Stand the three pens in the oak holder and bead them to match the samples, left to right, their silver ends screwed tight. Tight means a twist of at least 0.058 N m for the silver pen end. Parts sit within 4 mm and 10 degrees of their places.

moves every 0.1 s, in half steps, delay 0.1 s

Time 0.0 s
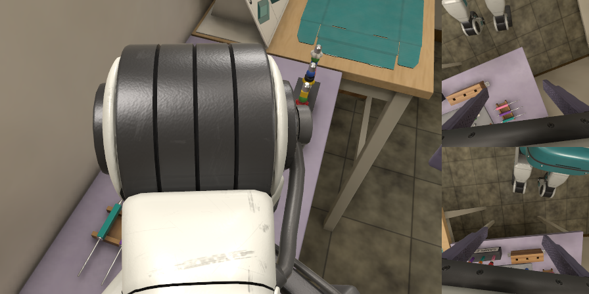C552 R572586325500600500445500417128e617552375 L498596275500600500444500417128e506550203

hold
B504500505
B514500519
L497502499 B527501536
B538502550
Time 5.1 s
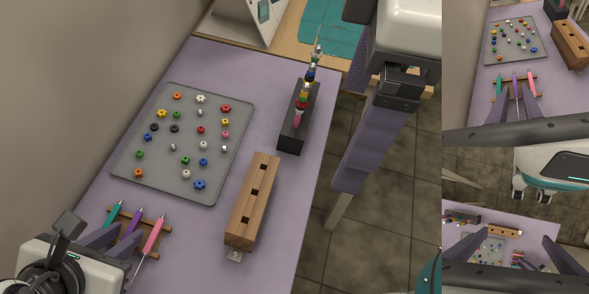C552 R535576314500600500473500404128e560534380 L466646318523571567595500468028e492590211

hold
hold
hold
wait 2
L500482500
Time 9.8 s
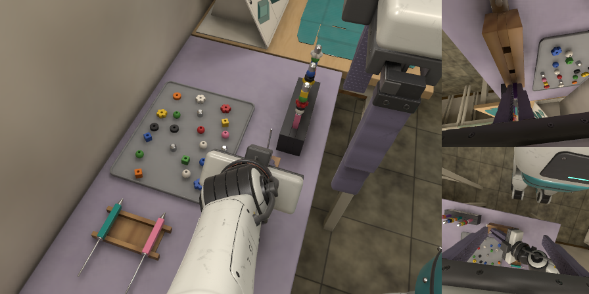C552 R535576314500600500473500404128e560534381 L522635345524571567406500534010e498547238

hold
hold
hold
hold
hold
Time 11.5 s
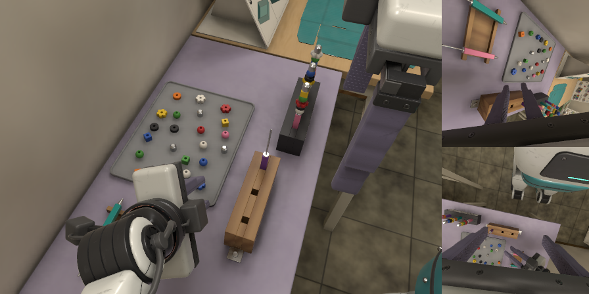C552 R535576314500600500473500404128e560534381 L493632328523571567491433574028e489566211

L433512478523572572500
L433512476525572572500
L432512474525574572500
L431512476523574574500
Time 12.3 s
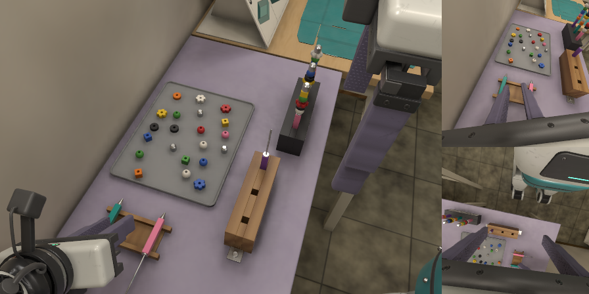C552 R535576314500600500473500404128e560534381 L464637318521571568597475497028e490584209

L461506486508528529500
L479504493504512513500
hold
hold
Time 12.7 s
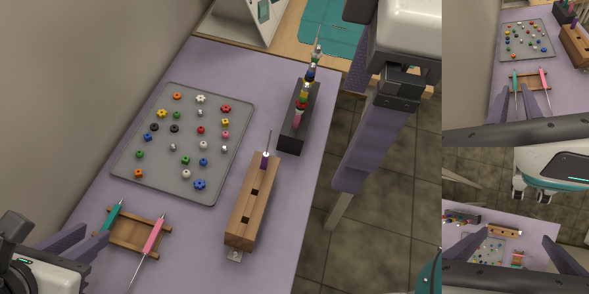C552 R535576314500600500473500404128e560534381 L455639314520571568596500472028e491586212

hold
L500506506
L502514514
L507526525
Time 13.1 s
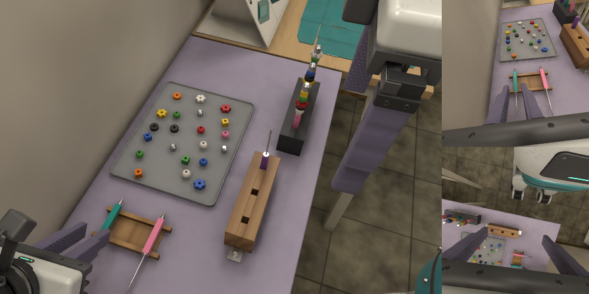C552 R535576314500600500473500404128e560534381 L455639315520571568596500472028e491586213

L508532529
L507526525
L503516516
L500508508
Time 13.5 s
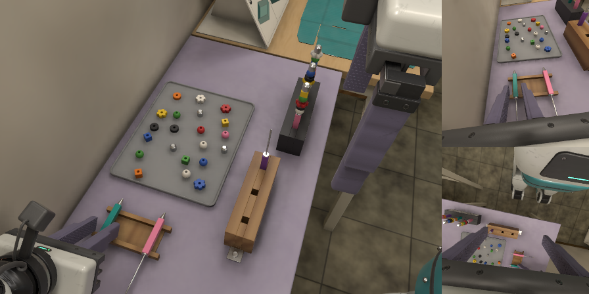C552 R535576314500600500473500404128e560534381 L456645321520571568596500472028e492589218

hold
hold
L500500500500502500472
hold
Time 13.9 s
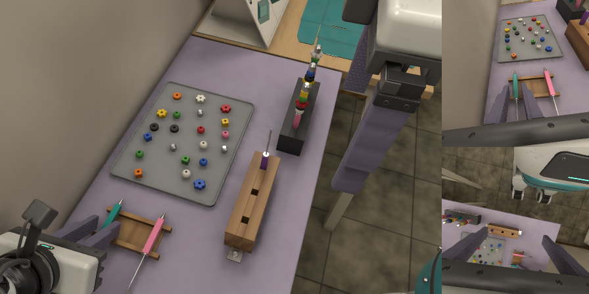C552 R535576314500600500473500404128e560534381 L456646321520571568596500472028e492590220

L500500500500500500500
hold
hold
hold
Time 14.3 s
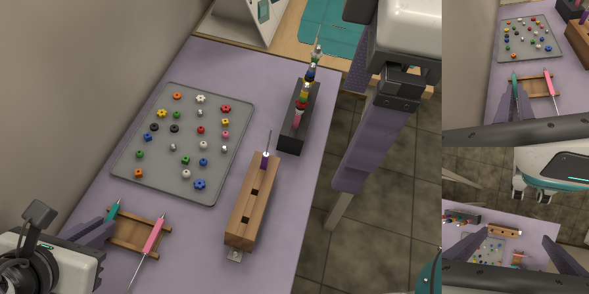C552 R535576314500600500473500404128e560534381 L456646322520571568596500471010e492590220

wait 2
L502482499
L508464500
L534450503
L562446507499498498500
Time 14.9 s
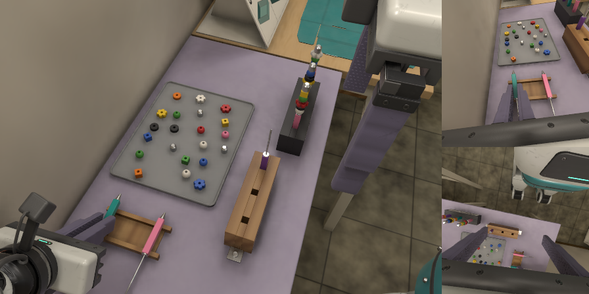C552 R535576314500600500473500404128e560534381 L458641322520571568596500472010e492588218

L579452506496486487500
L583462507491472469500e495468460
L575470508488452449500
L562476507481436435500
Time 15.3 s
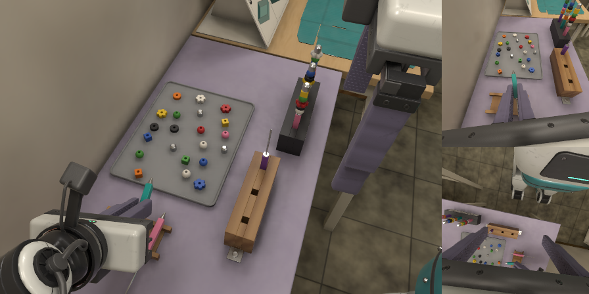C552 R535576314500600500473500404128e560534381 L475631323520571568598484488010e490582208

L556482505479428427500
L550484507478426425500
L548484509477426426500
L548486509477428428500
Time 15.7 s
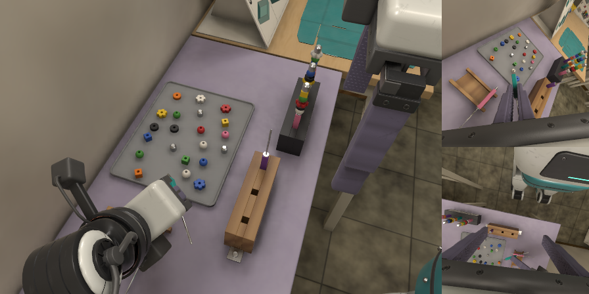C552 R535576314500600500473500404128e560534381 L487627324521571568567439543010e489575206

Re500500500 L549488511477428428500e500452508
L549488511477426428500e501446512
L549488511475426428500
L549490511475428428500
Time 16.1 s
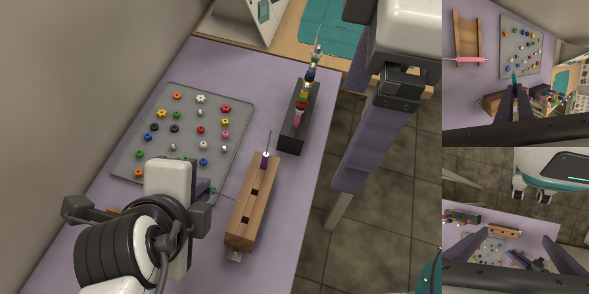C552 R535576314500600500473500404128e560534381 L498624327522570567495432573010e489564207

L549490513475428428500
L550490515475426428500
L553492518473428429500
L555494517477434434500
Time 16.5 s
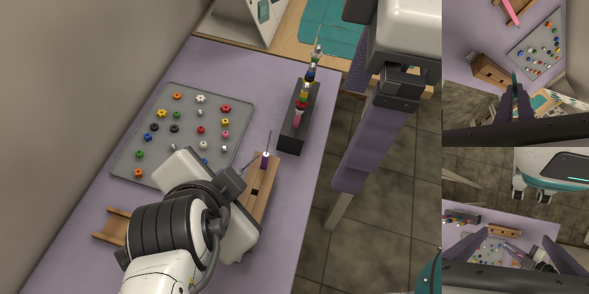C552 R535576314500600500473500404128e560534380 L509622330523571567427468560010e491552212

L546496514482452453500
L530496510490472474500
L516498504497488488500
L504498501
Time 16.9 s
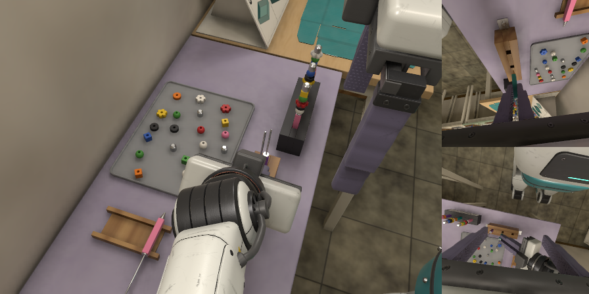C552 R535576314500600500473500404128e560534380 L517621333524571566406499535010e495541220

L500500500499500498500
hold
hold
L500512500501500502500
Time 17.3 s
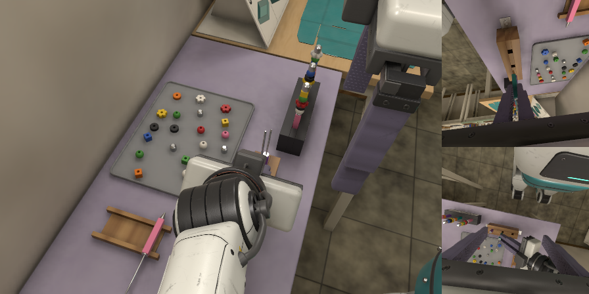C552 R535576314500600500473500404128e560534380 L517621333524571566406500534010e495541220

L500526500
L500534500
L498534501
L500532500
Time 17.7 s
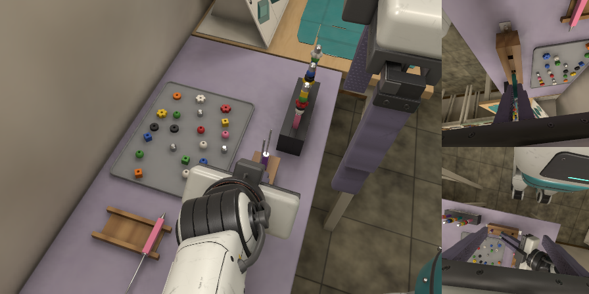C552 R535576314500600500473500404128e560534380 L517627333524571566406500534010e495543222

L500530500
L500538500498500501500
L500548500
L501520502
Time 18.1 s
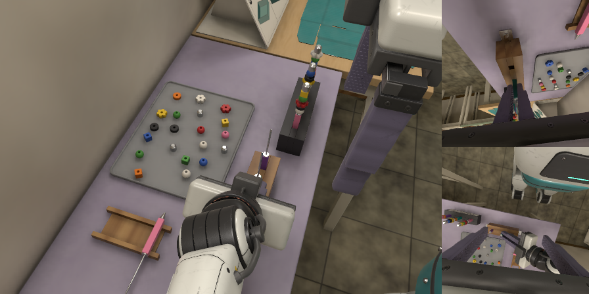C552 R535576314500600500473500404128e560534380 L517633332524570567406500534010e494547223

hold
hold
hold
L500500500500500500518
hold
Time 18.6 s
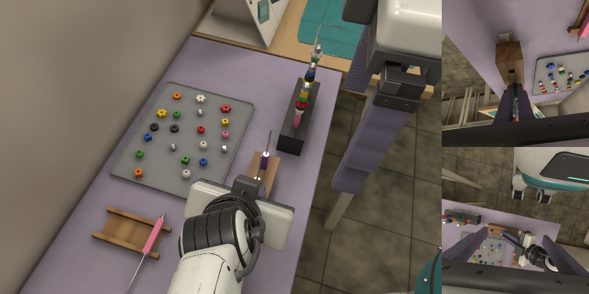C552 R535576314500600500473500404128e560534380 L517635333524571566406500534010e494547225

hold
hold
hold
hold
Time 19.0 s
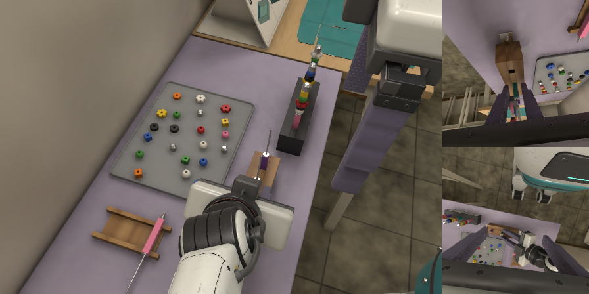C552 R535576314500600500473500404128e560534380 L517635333524571566406500534028e494547225

L499498498
L497488488
L490476478501502502500
L475470464506516515500
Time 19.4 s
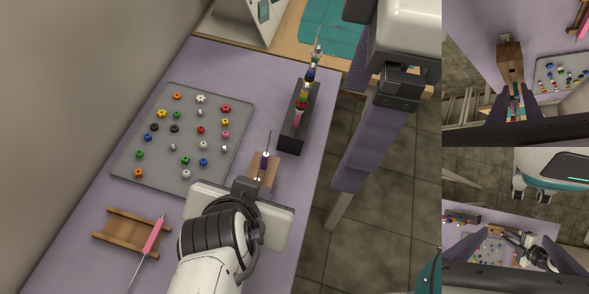C552 R535576314500600500473500404128e560534381 L517634331524571566406499534028e494547224

L460470455511532530500
L453486459516552547500
L450504473522568562500
L452514478526574569500
